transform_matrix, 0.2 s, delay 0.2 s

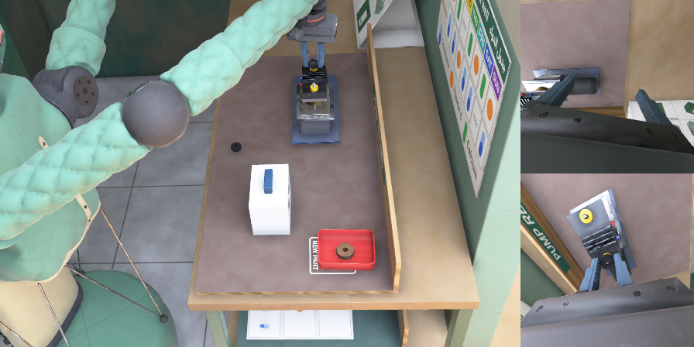R 664 460 188, 0 0 -100, -100 -9 0, 25. L 533 619 238, 0 0 -100, 0 100 0, 110. Camera 1005 -724 1125, -27 62 -73, 95 31 -9
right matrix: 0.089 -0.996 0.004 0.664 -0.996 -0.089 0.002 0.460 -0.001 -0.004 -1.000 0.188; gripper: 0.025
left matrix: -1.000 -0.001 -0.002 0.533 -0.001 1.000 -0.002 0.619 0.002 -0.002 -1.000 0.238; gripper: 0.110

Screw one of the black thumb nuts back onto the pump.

right matrix: 0.091 -0.996 0.003 0.664 -0.996 -0.091 0.001 0.461 -0.001 -0.003 -1.000 0.190; gripper: 0.042
left matrix: -1.000 -0.001 -0.001 0.533 -0.001 1.000 -0.001 0.619 0.001 -0.001 -1.000 0.237
